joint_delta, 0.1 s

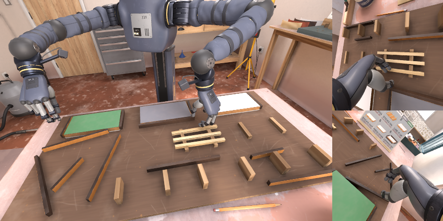R joints 86 19 -87 62 88 -53 -3, 694 -36 166, 0 0 -100, 71 70 0, 31, tips 15 24 124, 23 70 125, 6 70 125, -10 41 66, -22 40 59. L joints 101 74 -118 105 77 -75 104, 457 411 78, -15 -40 -90, -30 -85 43, 31, tips 15 -24 124, 23 -70 126, 6 -69 125, -10 -40 66, -21 -39 60. Torso joints 637. Base. Camera 900 497 482, -70 -35 -63, -40 91 -6

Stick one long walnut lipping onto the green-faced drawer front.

R474512498518477538507491t500504500i500495500m500495500r500500500l501500500 L500499500500500500501501t500500501i500500500m500500500l500500500 B500500500
